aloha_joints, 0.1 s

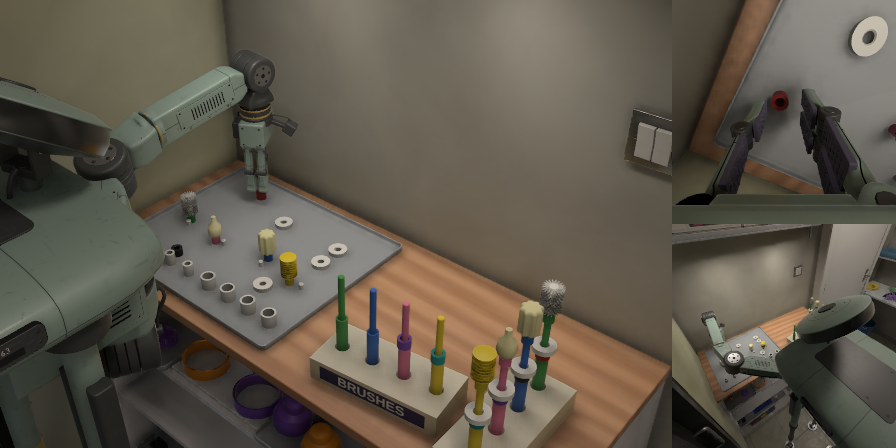R joints -61 103 84 66 81 101 52, 779 285 57, -1 0 -100, -85 -53 1, 37. Torso joints 591. Base. Camera -240 -874 993, 60 56 -57, 67 -74 -2
[-1.068, 1.791, 1.466, 1.153, 1.406, 1.759, 0.901, 0.31, 0.591, 0.000, 0.000, 0.000]

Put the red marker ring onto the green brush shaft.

[-1.061, 1.789, 1.472, 1.134, 1.416, 1.753, 0.916, 0.31, 0.591, 0.000, 0.000, 0.000]
